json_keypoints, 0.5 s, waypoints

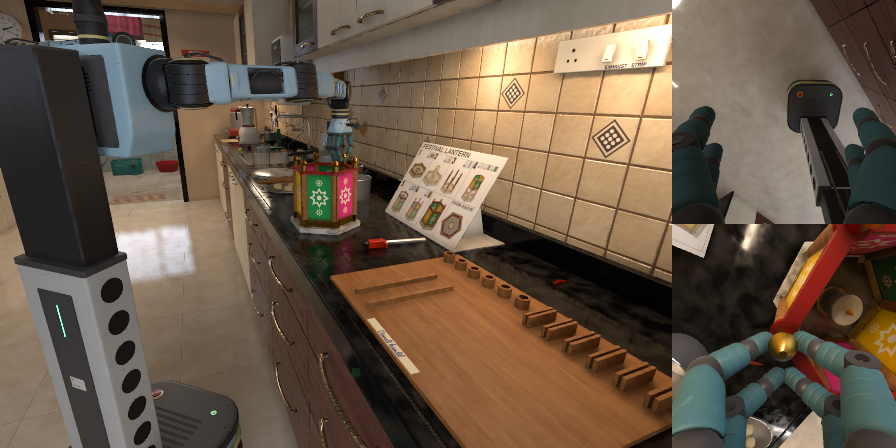R 603 -404 221, 0 0 -100, -94 35 0, 13, tips 19 -15 130, 19 14 130, -19 6 131, -19 -6 131. L 378 250 359, 0 0 -100, 0 -100 0, 112, tips 19 66 131, 19 -66 131, -19 -66 131, -19 66 131. Base. Camera -631 -812 415, 90 30 -32, 32 -95 1
{"right": {"points": [602.5, -403.6, 341.4, 618.1, -409.7, 221.4, 587.0, -398.2, 221.4], "thumb": [18.5, -15.4, 129.8], "index": [18.6, 14.0, 130.1], "middle": [-18.6, 5.8, 130.8], "ring": [-18.6, -5.8, 131.0]}, "left": {"points": [378.3, 250.6, 479.5, 378.2, 184.5, 359.6, 378.1, 316.2, 359.3], "thumb": [18.6, 66.1, 131.0], "index": [18.6, -66.1, 131.0], "middle": [-18.6, -66.1, 131.0], "ring": [-18.6, 66.1, 131.0]}, "base": [0.0, 0.0, 0.000]}

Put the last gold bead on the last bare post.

{"right": {"points": [602.5, -403.7, 341.0, 626.5, -412.6, 221.0, 578.7, -394.9, 220.9], "thumb": [18.5, -23.3, 131.1], "index": [18.6, 23.4, 131.3], "middle": [-18.6, 21.7, 131.0], "ring": [-18.6, -22.2, 131.2]}, "left": {"points": [378.7, 250.4, 479.4, 378.5, 184.3, 359.6, 378.4, 316.0, 359.3]}}
